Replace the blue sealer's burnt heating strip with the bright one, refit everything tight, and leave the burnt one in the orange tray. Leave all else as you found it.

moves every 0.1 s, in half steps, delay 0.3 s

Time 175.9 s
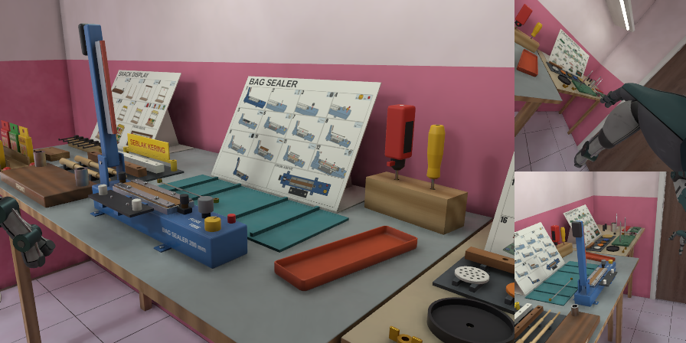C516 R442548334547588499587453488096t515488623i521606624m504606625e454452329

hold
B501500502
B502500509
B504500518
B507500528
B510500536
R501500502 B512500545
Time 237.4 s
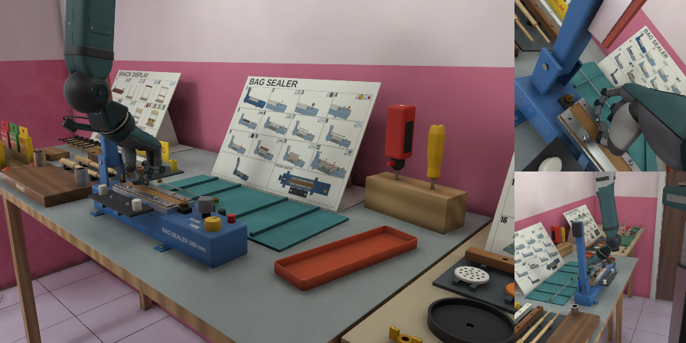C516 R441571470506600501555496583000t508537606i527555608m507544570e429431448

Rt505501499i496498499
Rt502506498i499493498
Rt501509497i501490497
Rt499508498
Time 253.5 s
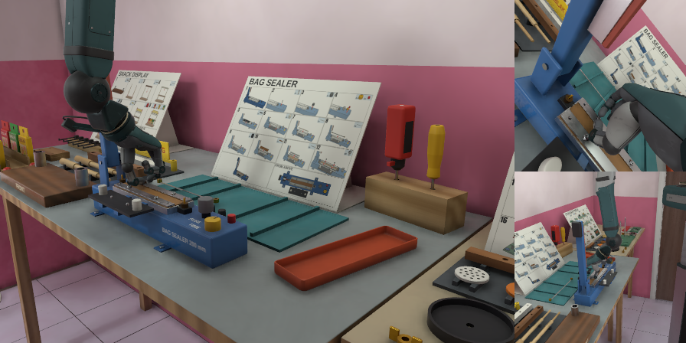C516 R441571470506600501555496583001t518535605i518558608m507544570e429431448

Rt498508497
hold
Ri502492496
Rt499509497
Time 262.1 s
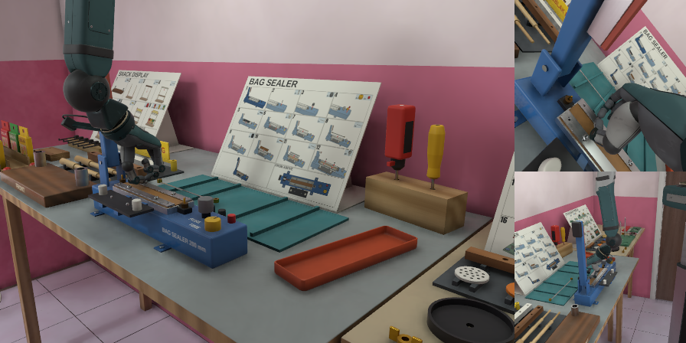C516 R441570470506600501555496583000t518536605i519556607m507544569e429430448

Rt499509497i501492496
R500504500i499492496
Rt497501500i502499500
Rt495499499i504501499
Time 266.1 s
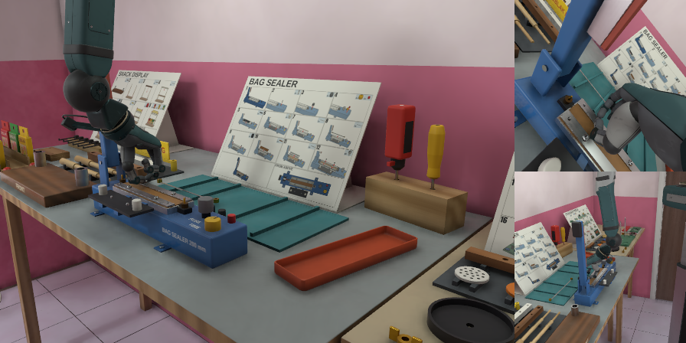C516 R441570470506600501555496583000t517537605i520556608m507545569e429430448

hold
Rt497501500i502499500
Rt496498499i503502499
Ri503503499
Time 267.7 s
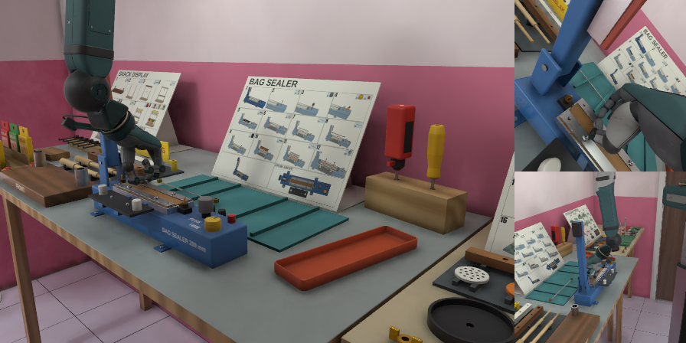C516 R441570470506600501555496583000t518536605i519556608m507545569e429431448

hold
Rt499508497i502492496
Rt499509497
Ri501491496
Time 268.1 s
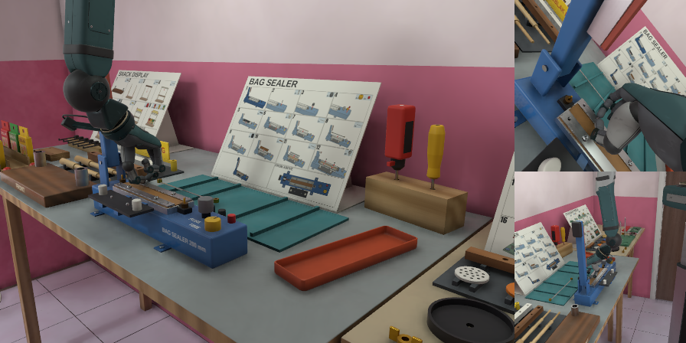C516 R441570470506600501555496583000t516537606i520556608m507545569e429430448

Rt497501499i501498499
Rt496499499i502501499
Rt496497499i502503499
Rt499497500i502504500
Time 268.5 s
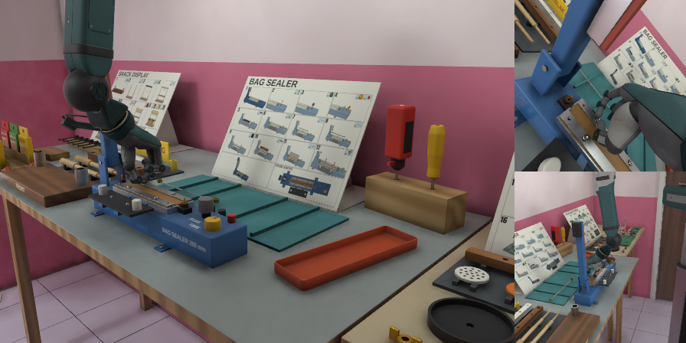C516 R441570470506600501555496583000t513538606i524554608m507545569e429430448

Rt503497500i498505500
Rt508497500i494504500
Rt509498500i492503500
Rt507500500i494500500
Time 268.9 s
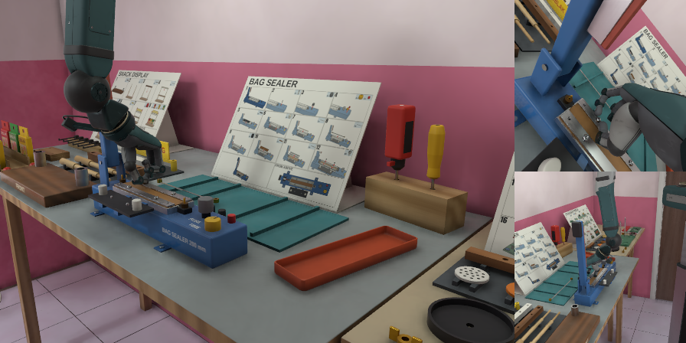C516 R442570470506600501555496583000t509536605i527556607m507545569e429431448

Rt503503499i497495499
Rt501507498i500491498
Rt500508497i501490497
Rt499507498
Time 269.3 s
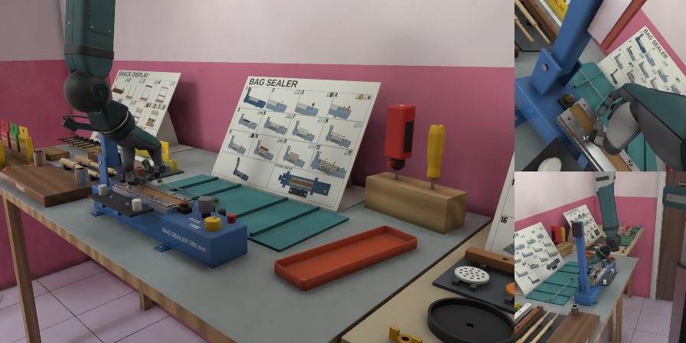C516 R441570470506600501555496583003t518534605i519560607m507545569e429431448

hold
Rt499507497i502493496
Rt499507497
hold
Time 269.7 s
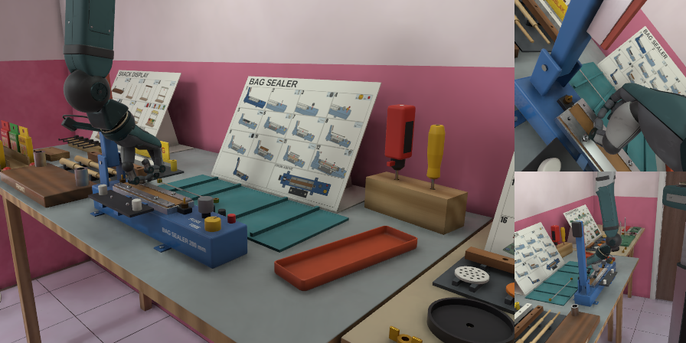C516 R441570470506600501555496583000t518536605i519556608m507545569e429431448

Rt499507497i501492496
Rt499508497
Ri501492496
hold
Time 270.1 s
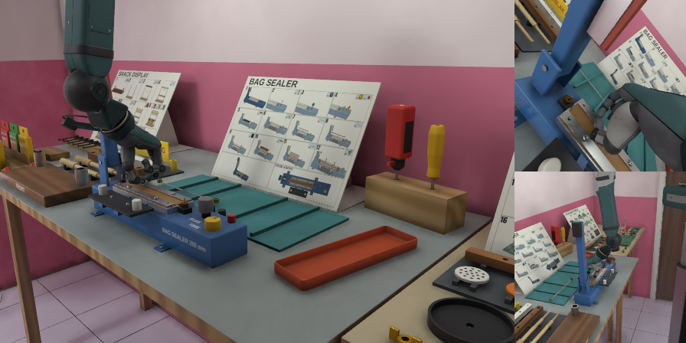C516 R441570470506600501555496583000t517537605i520556608m507545569e429431448

Rt499499500i502501499
Rt498498499i502504499
Rt498497500
Rt500497500i499504500
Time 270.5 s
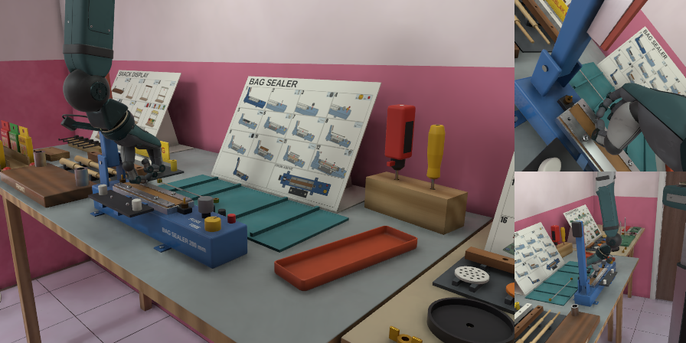C516 R441570470506600501555496583000t515537605i521555608m507545569e429430448

Rt503498500i497502500
Rt505499500i495501500
Rt505500500
Rt503502500i499497500
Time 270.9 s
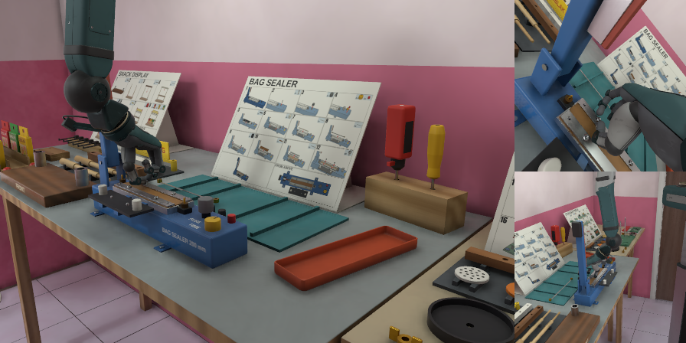C516 R441570470506600501555496583002t513535605i523559607m507545569e429431448

Rt501505499i501493499
Rt500508498i501490498
Rt499507497i501491497
hold
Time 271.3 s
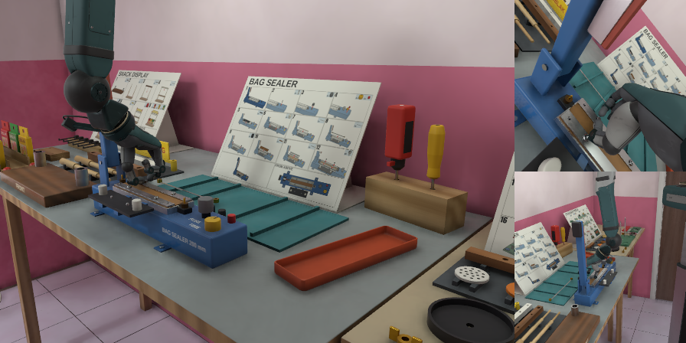C516 R441570470506600501555496583003t519534605i518560607m507545569e429431448

Rt499507497
hold
hold
hold
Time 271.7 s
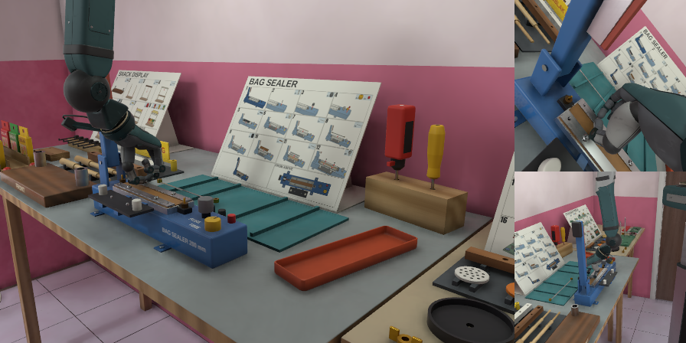C516 R441570470506600501555496583000t518536605i519555608m507545569e429431448

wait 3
Rt500499500i501500500
Ri501503500
Rt499497499i501505499
hold
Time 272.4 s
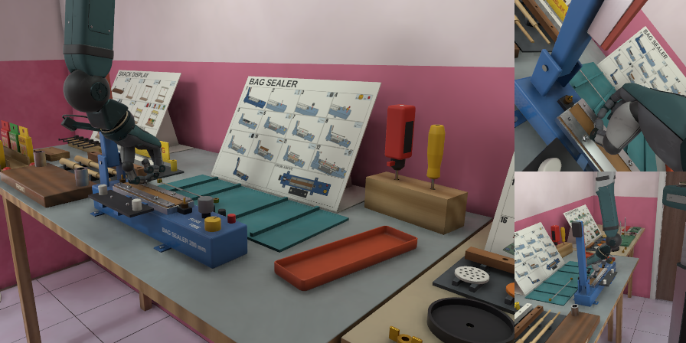C516 R441570470506600501555496583000t517536606i519556608m507545569e429431448

Rt500498500i499502500
Rt502499500
hold
Rt502501500i500498500
